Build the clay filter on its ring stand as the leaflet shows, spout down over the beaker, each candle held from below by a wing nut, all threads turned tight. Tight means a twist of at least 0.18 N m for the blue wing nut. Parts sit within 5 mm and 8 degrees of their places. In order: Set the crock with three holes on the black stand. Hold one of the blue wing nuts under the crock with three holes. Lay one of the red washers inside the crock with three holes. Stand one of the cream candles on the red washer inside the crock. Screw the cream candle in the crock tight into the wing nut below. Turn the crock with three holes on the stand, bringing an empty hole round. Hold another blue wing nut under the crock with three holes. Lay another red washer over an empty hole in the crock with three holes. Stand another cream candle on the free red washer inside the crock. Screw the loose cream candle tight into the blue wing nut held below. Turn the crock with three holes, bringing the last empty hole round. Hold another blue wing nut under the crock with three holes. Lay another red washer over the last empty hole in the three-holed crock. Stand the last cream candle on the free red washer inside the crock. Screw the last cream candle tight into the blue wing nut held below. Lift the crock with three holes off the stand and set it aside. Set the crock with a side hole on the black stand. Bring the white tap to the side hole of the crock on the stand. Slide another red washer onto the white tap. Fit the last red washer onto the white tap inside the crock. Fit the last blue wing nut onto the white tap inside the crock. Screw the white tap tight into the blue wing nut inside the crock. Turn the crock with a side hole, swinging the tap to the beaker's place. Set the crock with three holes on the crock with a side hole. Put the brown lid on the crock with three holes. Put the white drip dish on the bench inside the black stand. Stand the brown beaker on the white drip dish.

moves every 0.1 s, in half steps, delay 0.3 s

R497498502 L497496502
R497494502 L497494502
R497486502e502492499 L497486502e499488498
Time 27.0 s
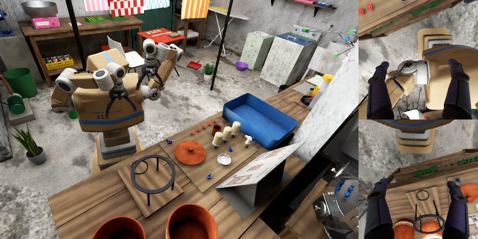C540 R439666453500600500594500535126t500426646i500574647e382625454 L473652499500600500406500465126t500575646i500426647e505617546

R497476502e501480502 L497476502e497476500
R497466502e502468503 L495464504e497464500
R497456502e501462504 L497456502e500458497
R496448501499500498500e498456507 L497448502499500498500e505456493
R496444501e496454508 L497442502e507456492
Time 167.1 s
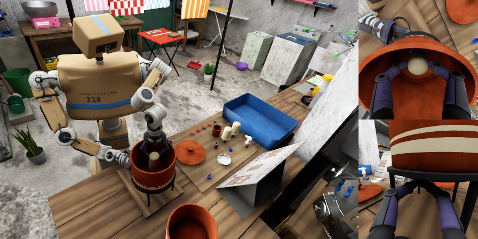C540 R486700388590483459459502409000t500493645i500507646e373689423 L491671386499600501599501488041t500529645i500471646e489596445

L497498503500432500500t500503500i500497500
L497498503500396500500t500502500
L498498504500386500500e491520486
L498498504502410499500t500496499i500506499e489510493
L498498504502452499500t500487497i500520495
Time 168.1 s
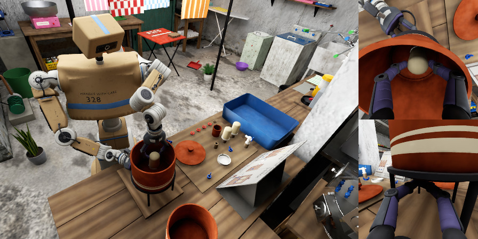C540 R486700388590482459459502409000t500493645i500507646e373689423 L491671386500600500596500528041t500528645i500471646e488598444

L497498503498546501500t500499500i500501500e500506497
L498498504500490500500t500502500i500498500
L497498503500432500500t500502500i500498500
L497498503500398500500
L498500504502386499500e493520488
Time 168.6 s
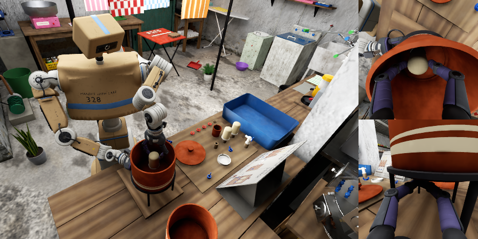C540 R486700388589482459459502409000t500493645i500507646e373689423 L491671386499600500593501464044t500530646i500469646e489596445

L498498504502412499500t500496500i500506500
L498498504500454500500t500487497i500519496
R498496501 L498498504500510500500t500479494i500531490
L499498506500568500500i500530489
L499498506500602500500t500484495i500525492
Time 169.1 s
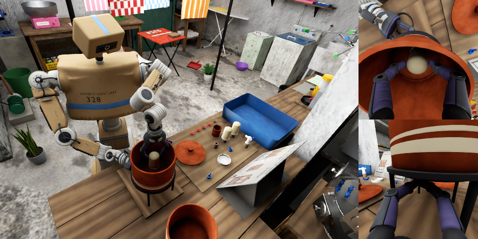C540 R486700388589482459459502409000t500493645i500507646e373689423 L490671386500600500593500537044t500529646i500468646e488600443

L499498506500612500500t500488497i500519495
R497496503 L498498504497590500500t500494499i500510499e501496502
L497498503497546500500t500499500i500501500
L497498503500490500500t500502500i500498500
L498498504500434500500t500503500i500497500
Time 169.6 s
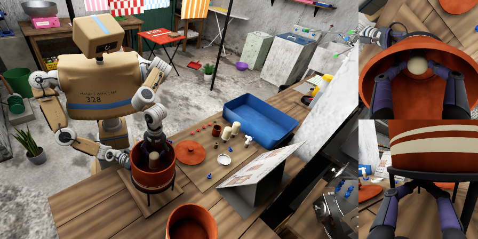C540 R486700388590483459459502409000t500493645i500507646e373689423 L491671386500600500593500464042t500528646i500470646e489596445

L498498504500398500500
L498498504500386500500i500499500e490518488
L495500504502408499500t500496499i500506499e489508493
L497498505502454499500t500487497i500519496
L498498504500512500500t500478494i500532490
